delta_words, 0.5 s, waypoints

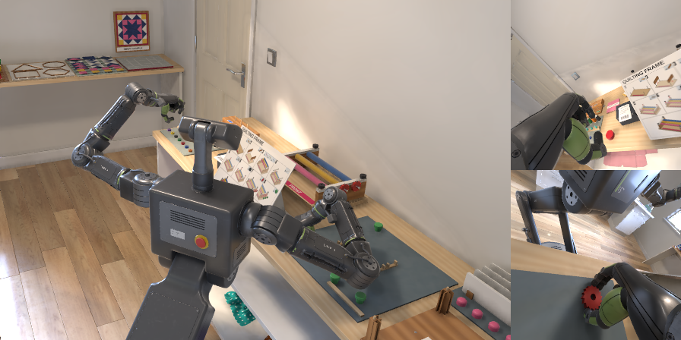R 217 1036 1518, 0 100 0, -100 0 1, 45, tips 15 16 125, 24 76 126, 6 75 125, -10 40 66, -21 39 60. L -271 721 1904, 27 91 32, -58 42 -70, 16, tips 17 -26 107, 17 -69 108, 6 -44 74, -10 -40 66, -22 -39 60. Base. Camera 1857, 3 44 90, 100 -6 0

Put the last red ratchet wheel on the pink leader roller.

R right 0 close 19t501518496i499490498m500491498r500500498l500500498 L right 0 open 1t500500500i500500500m500500500r500501500l501500500 B500500500
